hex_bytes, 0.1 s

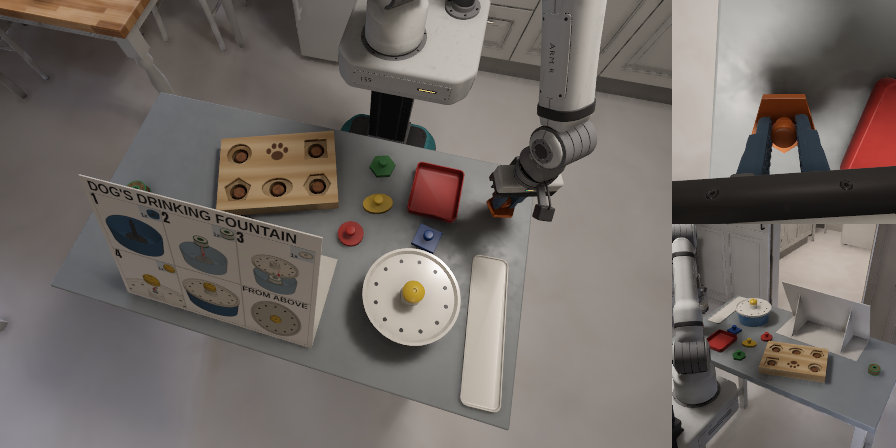R 328 707 319, 0 100 0, -100 0 -1, 21. Base. Camera 761, -4 93 36, 100 5 0

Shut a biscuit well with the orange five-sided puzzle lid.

7EA8CD7878008047F3DF6800800800
